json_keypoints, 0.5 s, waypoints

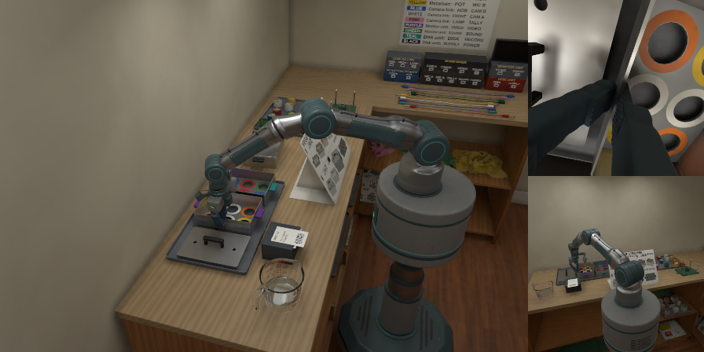R 704 289 39, 0 0 -100, 1 -100 0, 2. Base. Camera 156 1406 1116, 26 -77 -58, -95 -30 -3
{"arm": {"points": [704.5, 288.4, 158.7, 704.3, 299.8, 38.7, 704.6, 277.3, 38.7]}, "base": [0.0, 0.0, 0.000]}

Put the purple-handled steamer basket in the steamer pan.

{"arm": {"points": [704.3, 289.3, 184.2, 704.0, 299.2, 64.2, 704.3, 278.8, 64.3]}, "base": [0.0, -0.1, 0.000]}
